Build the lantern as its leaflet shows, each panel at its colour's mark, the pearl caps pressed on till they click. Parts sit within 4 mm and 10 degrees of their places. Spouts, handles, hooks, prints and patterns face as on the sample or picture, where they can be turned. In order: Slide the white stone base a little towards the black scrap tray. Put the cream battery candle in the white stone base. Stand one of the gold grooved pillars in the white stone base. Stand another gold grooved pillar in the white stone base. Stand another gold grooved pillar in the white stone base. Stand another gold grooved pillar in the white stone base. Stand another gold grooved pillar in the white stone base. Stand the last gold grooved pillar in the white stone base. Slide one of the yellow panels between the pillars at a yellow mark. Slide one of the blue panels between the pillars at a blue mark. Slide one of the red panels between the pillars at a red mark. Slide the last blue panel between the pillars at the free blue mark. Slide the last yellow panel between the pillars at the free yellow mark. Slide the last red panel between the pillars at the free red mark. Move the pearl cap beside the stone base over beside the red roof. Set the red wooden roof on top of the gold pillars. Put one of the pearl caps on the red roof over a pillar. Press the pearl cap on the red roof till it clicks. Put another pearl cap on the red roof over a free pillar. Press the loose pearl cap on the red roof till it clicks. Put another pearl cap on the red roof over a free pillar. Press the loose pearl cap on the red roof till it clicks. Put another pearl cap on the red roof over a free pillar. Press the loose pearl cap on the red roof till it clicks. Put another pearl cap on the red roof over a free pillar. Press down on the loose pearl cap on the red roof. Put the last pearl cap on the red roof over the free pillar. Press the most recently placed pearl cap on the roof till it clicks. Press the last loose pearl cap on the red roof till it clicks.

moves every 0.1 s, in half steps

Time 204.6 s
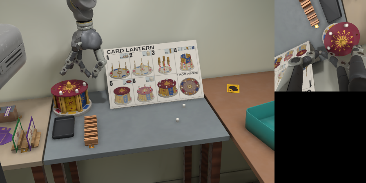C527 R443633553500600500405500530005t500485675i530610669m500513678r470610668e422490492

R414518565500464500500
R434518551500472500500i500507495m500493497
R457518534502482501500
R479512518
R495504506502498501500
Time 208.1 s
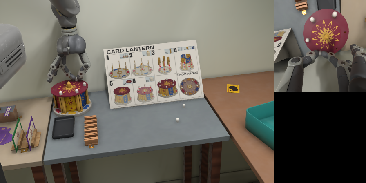C527 R427642565499600500400499508005t500485676i530602673m500513678r470601673e416504495

Rr500501499
Rt500504498m500492496
Rt500505498i500497501m500490496r500498501
Rm500491496r500497502
Rt500502500i500499500m500497499r500499501
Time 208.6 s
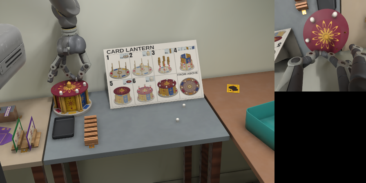C527 R427642565499600500400499508004t500485675i530599674m500513678r470600674e416504495

Rt500499500i500503499m500501500r500501499
Rt500498500i500503499m500502500
R498500499t500496500m500503500
R500490500500500506500t500495500m500504500e507492498
R500476500501500511500t500494500i500509495m500505500r500510494
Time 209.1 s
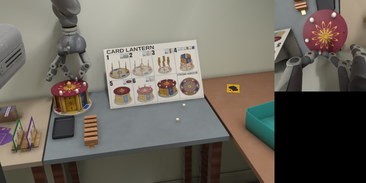C527 R427641565497600500400497508013t500481676i530603673m500517678r470601673e417503495

R503478500502500510500t500496500i500515490m500503500r500514492
R502490501i500515490r500514491
Ri500512491r500512492
Ri500508493r500510492
Rt500502500i500506495m500498500r500508494
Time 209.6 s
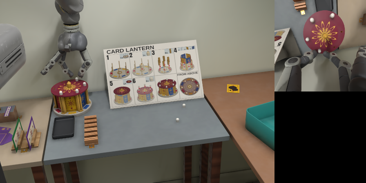C527 R427639565493600501401493508018t500478676i530621661m500519678r470622660e420501495

Rt500505500m500495500
hold
Rt500504500m500495500
Rt500504500m500495500
Rt500504500m500495500
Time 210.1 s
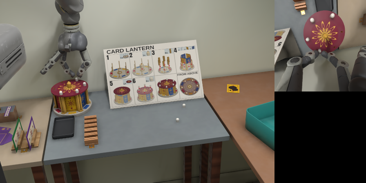C527 R427639565493600501401493508005t500484676i530623658m500512678r470625657e420501495

Rt500504500m500495500
Rt500504500m500495500
Rt500504500
R500508500t500504500
R500516500499500502500t500504499i500501499m500493497r500499501
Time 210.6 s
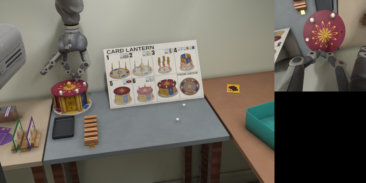C527 R427640565493600500401493508000t500488676i530623658m500509679r470625657e420501495

R500522500t500503499i500496503m500494498r500494505
R500520500t500504498i500495504m500491496r500493506
R500528497i500498502r500495504
R500536497r500496503
R500536497
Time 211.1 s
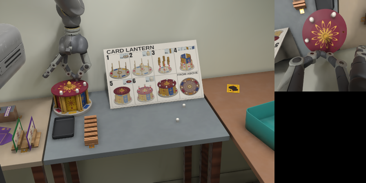C527 R427641566493600501401493508000t500490674i530618663m500508677r470617663e420505495

hold
R498532496
hold
Rm500492498
R498514496t500501500m500496499
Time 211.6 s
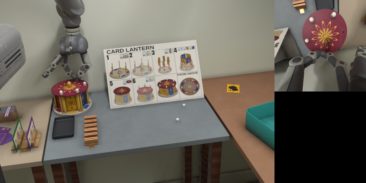C527 R427641566493600501401493508000t500490674i530619662m500508677r470616664e421505495

R498488496t500499500i500499500m500500501
R500480497t500498500i500499500m500502500
R500484497t500496500i500501499m500505500r500501499
Rt500491501i500506496m500510500r500504497
Rt500491501i500509492r500506495
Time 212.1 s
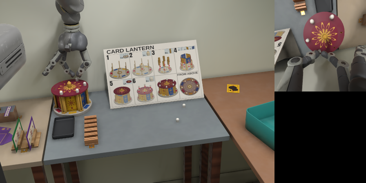C527 R427639565493600500401493508008t500484675i530617664m500515677r470619662e420501495

Ri500508493m500507501r500506495
Ri500506495
R512494492t500494500m500506500r500503498
R531488477t500494500i500501499
R557478457r500501499
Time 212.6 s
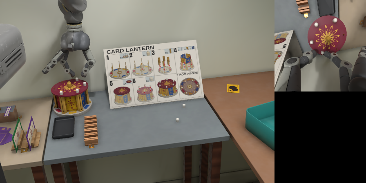C527 R431637562493600500401493507024t500475676i530624658m500523678r470625657e422498494

R577470442
R591468433i500503497
R594470429500500497500e549446471
R599476430e546456471
R600484434498500496500
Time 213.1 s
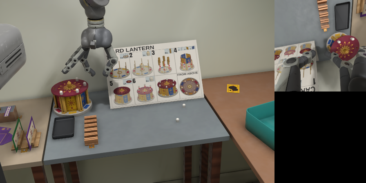C527 R457629543494600501400494507027t500474676i530622659m500524678r470625657e437484486

R607500439
R608518446498500496500
R607532453498500496500
R608540459
R608548462500500497500
